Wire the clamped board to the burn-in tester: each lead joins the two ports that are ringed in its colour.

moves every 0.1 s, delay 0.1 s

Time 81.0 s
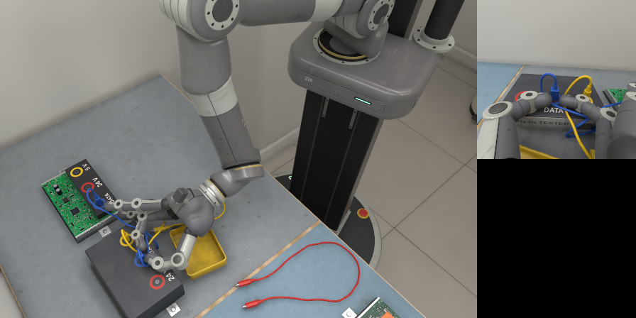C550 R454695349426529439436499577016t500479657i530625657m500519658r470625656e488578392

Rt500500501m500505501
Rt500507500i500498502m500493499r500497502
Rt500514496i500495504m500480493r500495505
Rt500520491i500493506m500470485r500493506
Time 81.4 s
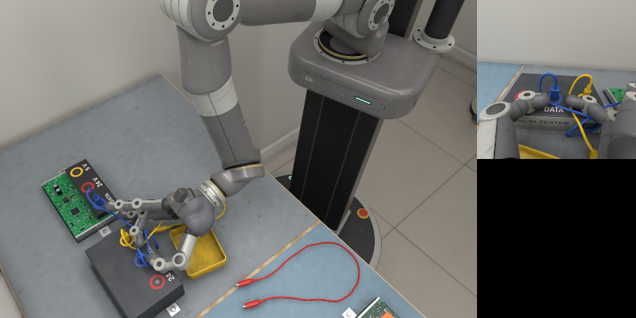C550 R454695349427529439436499577024t500478656i530624658m500526658r470624658e488578392

Rt500518490i500492506m500475486r500492506
Rt500516492i500492506m500488495
Rt500513494i500492506m500495501r500492506
Rt500511496i500492505m500499503r500492506
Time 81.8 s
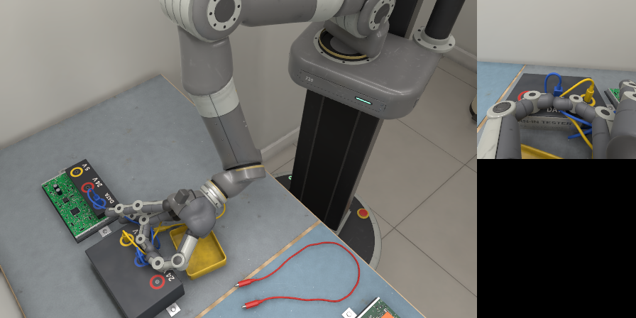C550 R455695348427529438435499576000t500485656i530615665m500504650r470620661e489578391

Rt500509497i500492505m500501503
Rt500507498i500492505m500504504r500492506
Rt500506499i500492505m500505504
Ri500494503r500492506
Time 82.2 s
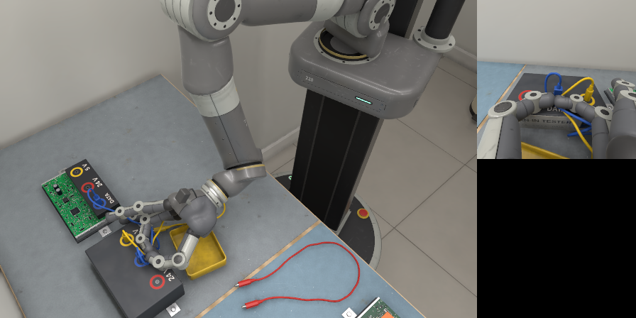C550 R455695348427529438435499576000t500486658i530605671m500506655r470618662e489578391

Rt500506498i500500499m500504502
Rt500505498i500503497m500503502r500492506
Ri500507496
Rt500505498i500509495m500502501r500493505
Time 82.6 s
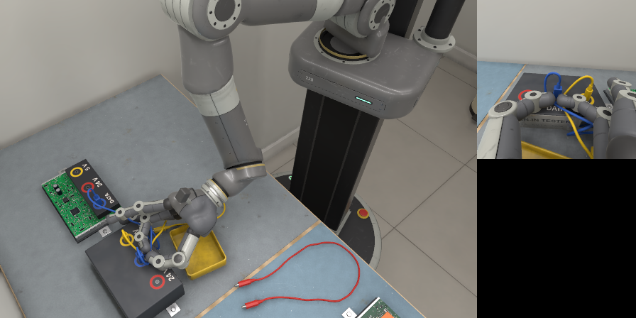C550 R455695348427529438435499576002t500486659i530601673m500511658r470617663e489578392

Ri500509495m500502501r500496503
R498500503t500502499i500507495m500503501r500497502
R502496506t500495499i500510493m500508501r500502498
R512487508500501499500t500488500i500512491m500512501r500505496
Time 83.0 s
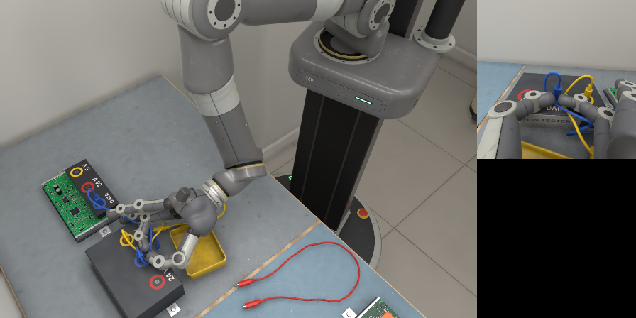C550 R455695349427529439436499576006t500484660i530612666m500514659r470616664e489577392

R525478510500501499500t500487499i500510492m500511501r500509493
R539474504502503497500i500506495e517471497
R549474497504506493500t500495499e530462491
R555478488507510489500e541456488
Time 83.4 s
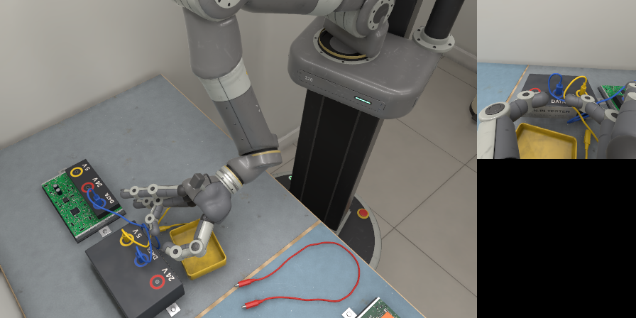C550 R468685352426534442438500579030t500472658i530625657m500526660r470625657e496564392

R558486481510513486500e547455489
R558497475512515483500e545464490
R556508470512515481500e536478490
R552518467512515480500e522496486
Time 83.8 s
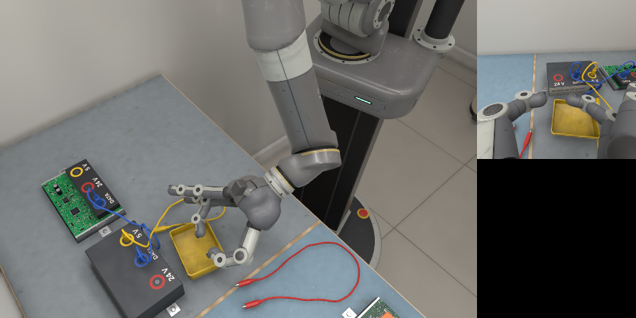C550 R492682344426557464455499589031t500471658i530625657m500526660r470625657e514550387

R547528467512515481500e509514480
R535534471510513483500
R521536478508509487500
R509529487505505491500
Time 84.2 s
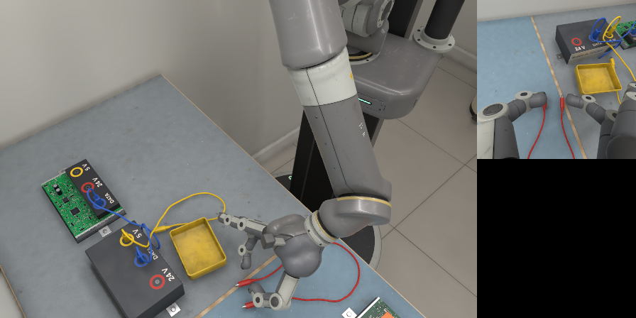C550 R510695332438578489474492596032t500471658i530625657m500526660r470625657e516559378

R502520495502503495500
R499510499
R499504500
hold
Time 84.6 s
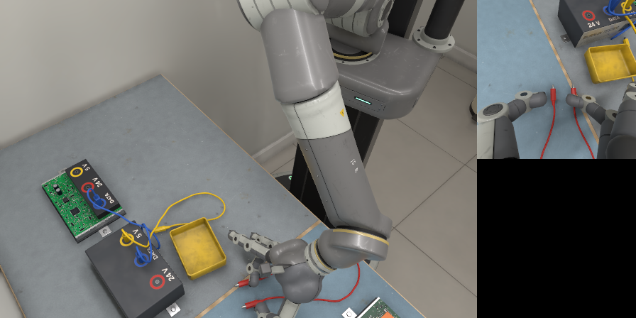C550 R511702330442581495477490597032t500471658i530625657m500526660r470625657e515564375

hold
R502505500500499500500t500504500m500498500
R503511500t500507500m500494500e497511495
R503515500500499500500
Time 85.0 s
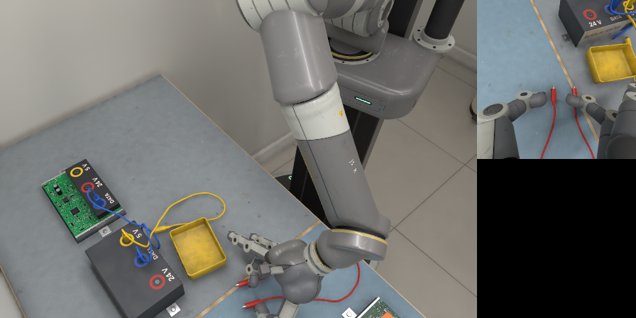C550 R511703330442582494476490597031t500472658i530625657m500526660r470625657e515564375

R502516500500499500500m500494500
R501513500m500494500
R501509500t500502500m500494500
Rt500503500m500494500
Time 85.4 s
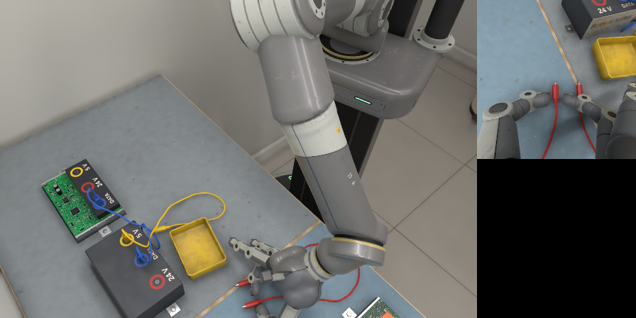C550 R512710330442581493475490596017t500478658i530625657m500519661r470625657e514570372

Rm500494500
Rt500503501m500494500
Rt500504501m500500499
Rt500504500
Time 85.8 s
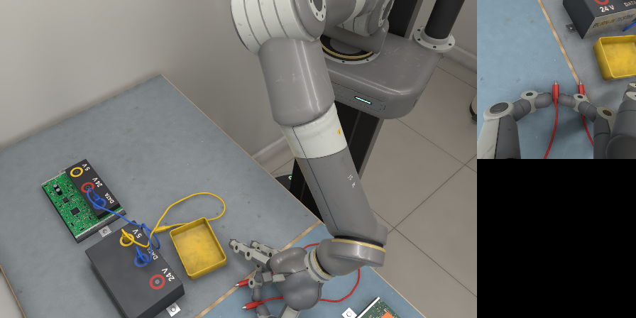C550 R512710330442581493475491596007t500481658i530625657m500511661r470625657e514570372

Rt500505500
R500502503m500501500
R500501503t500499500
Rt500501499i500498501m500495498r500498501
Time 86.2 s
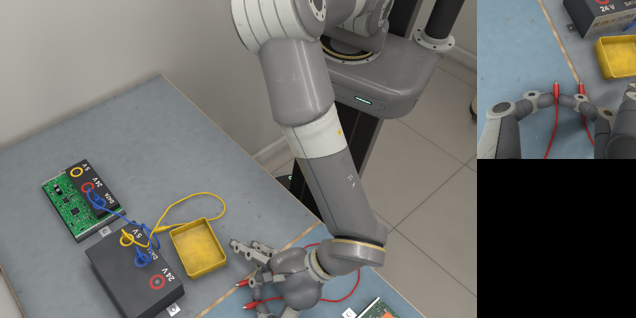C550 R513710330442581493475491596006t500484657i530625657m500514660r470625657e514570372

R499500501i500497502m500494498r500497502
Rt500502499i500497502r500495504
R500499501t500503499i500496503
R500496501t500504498i500496503m500494497r500496504
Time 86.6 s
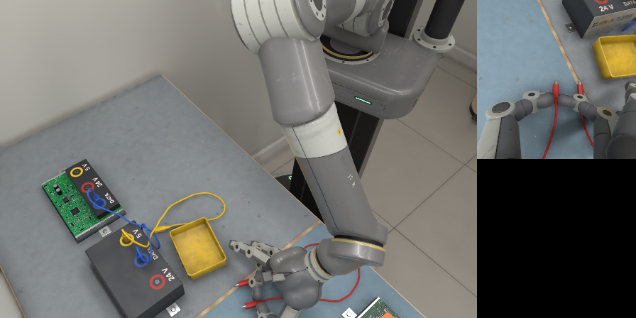C550 R512710330442581493475490596005t500484657i530621659m500512660r470622658e515570372

R500494500t500505498i500496503r500495504
R500491500i500497503m500493496r500494505
R500489500t500506497i500497503m500492496r500494504
R500489500i500495504m500491496r500493505
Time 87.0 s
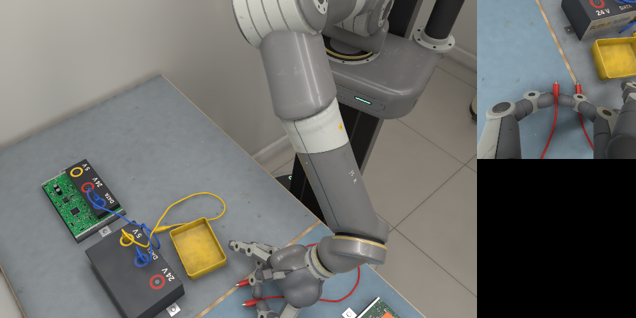C550 R512707330442581493475490596005t500484658i530617663m500512660r470616664e515567373

R500490500t500507497i500492505m500490495r500494504e498494505
Rt500507496i500493505m500489494r500494504
Rt500508496i500493504m500488494r500494504
Ri500494504m500487493r500495503
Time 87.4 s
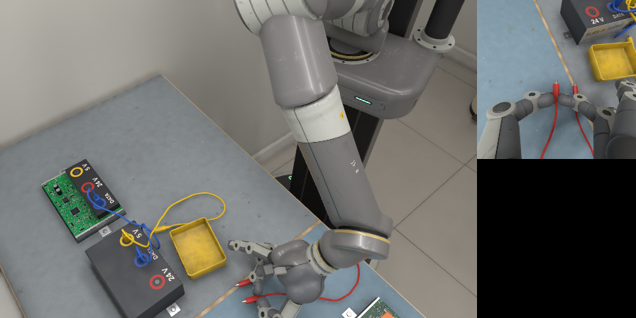C550 R513703330442581493475490596005t500484658i530610668m500512660r470609669e514565375

Rt500509495i500495503r500495503
R500499500i500496502m500486492r500496502
R500497500t500510494i500496502m500485491r500496502
R500495500i500496502r500496502
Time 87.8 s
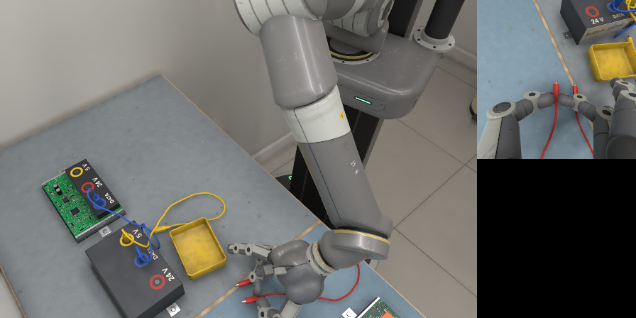C550 R512703330442581493475490596005t500484658i530604672m500512660r470604672e515565375

R499492500500499500500t500511493i500496502m500484490r500496502
R498488500501498501500i500496502m500483490r500496502
R498483501503493504500i500496502r500496502
R497481501505488507500
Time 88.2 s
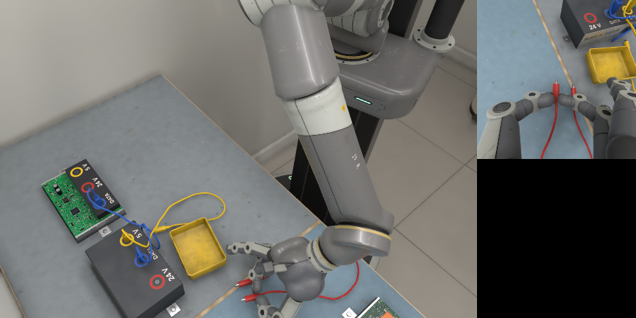C550 R512699330441581493473489596005t500484658i530598674m500512660r470599674e516560377

R495481502508482510500i500497501r500497501e507490502
R493482502511478513500t500513492m500480488e508492500
R491483502513476515500t500514491i500501500m500479487r500501500e511494498
R491484502514476517500i500503499r500503499e511495497
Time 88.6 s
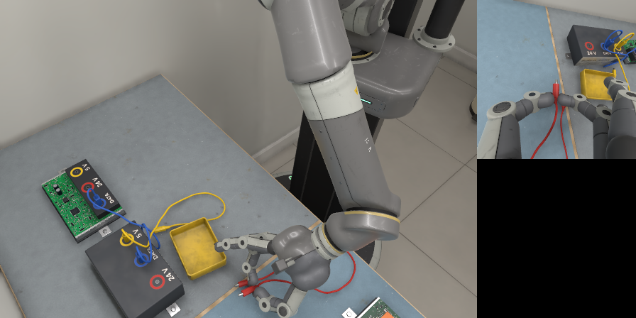C550 R509690331432572484450470581004t500484658i530595676m500512661r470595676e520556377

R489484503516477517500t500515491i500504498m500478486r500504498e510497497
R487485503517478517500t500515490i500504498m500477485r500504498e508497497
R485487503519480517500t500516490i500505498r500504498e506499497
R484488503520481517500i500504498m500476484r500504498e504500498
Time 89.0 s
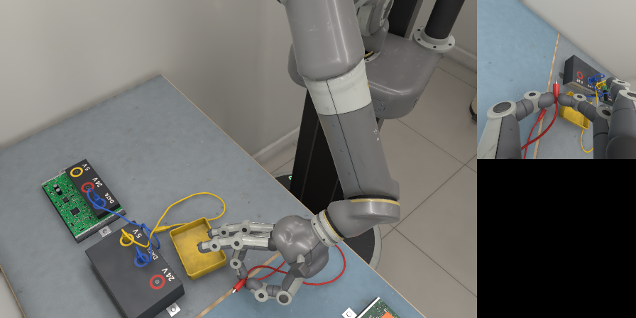C550 R505684332424560475438443554004t500484658i530599674m500512661r470599674e522555377

R484490503521481516500t500516489m500475483e502500500
R483490504521481516500e500499501
R481491504522482515500t500517488m500474482e498498502
R481492504523483515500e496498504
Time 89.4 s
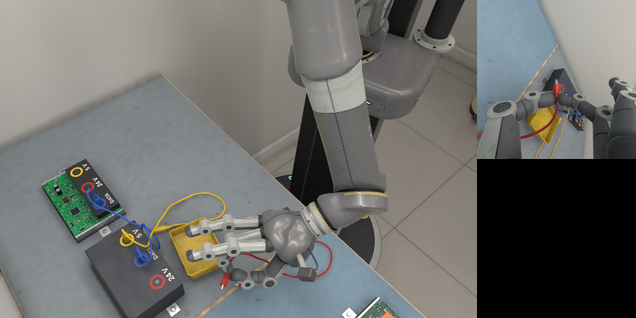C550 R497679333418548468446417513004t500484659i530603672m500512661r470603672e523554377

R480493504523484514500t500518488i500499501m500473481r500499500e494498506
R480495504524484513500
R480496504525483512500t500519487i500498501m500472480r500498501
R480497504525483512500i500498501m500471479
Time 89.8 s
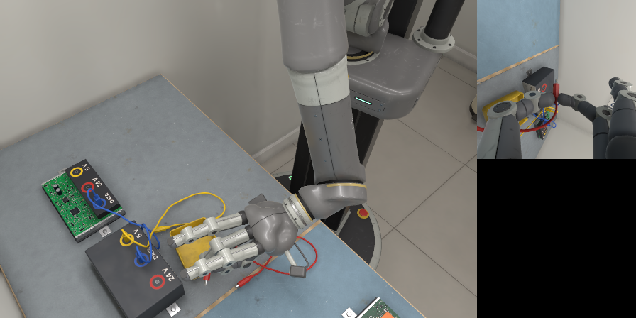C550 R488676334417542463468410470004t500485659i530603673m500512661r470602672e521553379

R479498504525483512500
R479499504525483511500t500520486i500498501m500469477r500498501e491493512
R479500504526483510500e491492514
R479502504526482510500t500521486i500498501m500468476r500498501
